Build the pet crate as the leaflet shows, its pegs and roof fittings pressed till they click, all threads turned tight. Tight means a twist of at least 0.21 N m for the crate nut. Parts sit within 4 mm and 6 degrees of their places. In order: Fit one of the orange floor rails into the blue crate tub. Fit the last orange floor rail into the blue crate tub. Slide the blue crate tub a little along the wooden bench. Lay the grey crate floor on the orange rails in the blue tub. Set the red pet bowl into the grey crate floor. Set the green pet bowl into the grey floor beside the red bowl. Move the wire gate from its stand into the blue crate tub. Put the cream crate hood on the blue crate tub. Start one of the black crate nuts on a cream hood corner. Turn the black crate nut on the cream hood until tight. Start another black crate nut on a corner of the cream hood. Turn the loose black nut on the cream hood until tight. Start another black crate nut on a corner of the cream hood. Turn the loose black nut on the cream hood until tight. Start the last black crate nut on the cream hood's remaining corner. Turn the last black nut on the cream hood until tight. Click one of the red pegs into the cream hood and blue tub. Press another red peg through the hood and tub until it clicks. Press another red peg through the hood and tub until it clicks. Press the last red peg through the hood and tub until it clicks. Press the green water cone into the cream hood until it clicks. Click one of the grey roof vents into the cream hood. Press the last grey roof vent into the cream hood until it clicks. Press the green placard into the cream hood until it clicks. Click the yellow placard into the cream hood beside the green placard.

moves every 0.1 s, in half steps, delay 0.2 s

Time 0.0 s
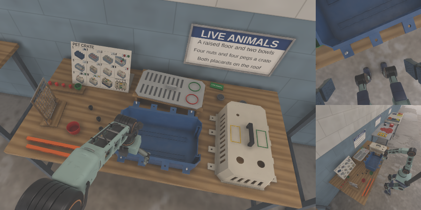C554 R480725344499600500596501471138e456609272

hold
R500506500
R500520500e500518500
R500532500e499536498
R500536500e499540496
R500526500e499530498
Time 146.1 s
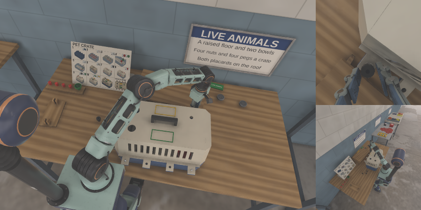C554 R567750431499600501443500418036e492659391

R500500498500398500500
R502500500500396500500
R502498500500398500500
R500500500500398500500
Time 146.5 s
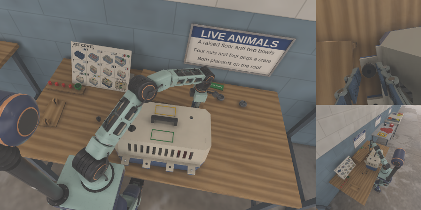C554 R567750431499600501518501402036e495657387

R500500500500398500500
R500500500500398500500
R500500500500400500500e510498490
R500500500500400500500
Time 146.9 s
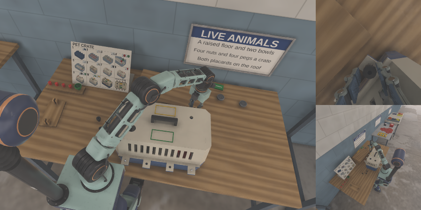C554 R567750431499600500582501443036e498655383

R500500502500398500500
R502500498500398500500
R500500498500398502500
R500500500500396502500
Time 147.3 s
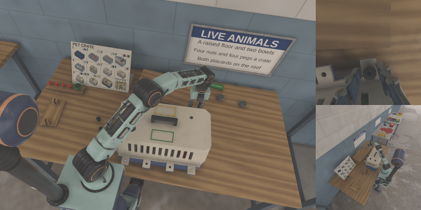C554 R567750431499600500599500517036e500655380

R500500500500398500500
R500500500502408500482
R500500500502448500500
R500502500500498500500
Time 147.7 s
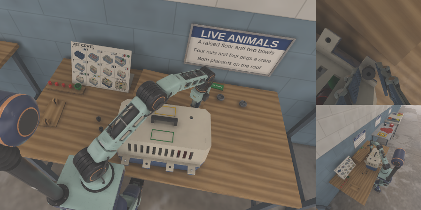C554 R567750431499600501560500580035e503655376

R500500502500548500500
R500500502500584500500
R500500500500600500500
R498500500498602500500
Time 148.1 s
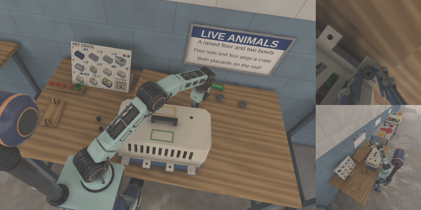C554 R567750431499600501580500561026e502655377

R498500500498600500500
R498500500500600500500
R496500501500602502500
R496500499498602502500
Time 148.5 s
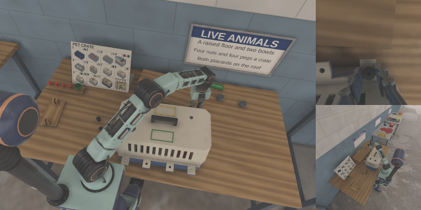C554 R568750431500600501599500488026e500655381

R494500501498600502500e482508522
R494500501500600502500
R494500501500602502500
R492502501500600502500
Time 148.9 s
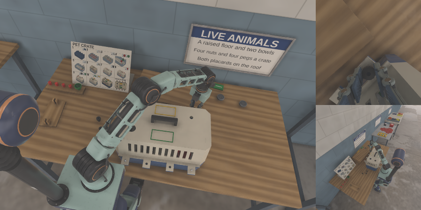C554 R568750431500600501562501422026e496656385

R492502501500602502500
R493502503500602502500
R491502504500600502500
R491502504500600502500
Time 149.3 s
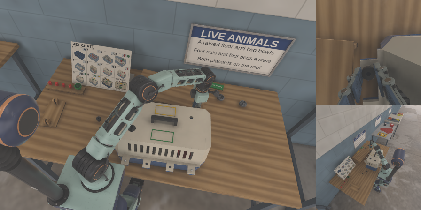C554 R568750431500600500489500401026e494658388

R491502506500600502500
R491502506500602502500
R491502506500602502500
R491502508500600502500
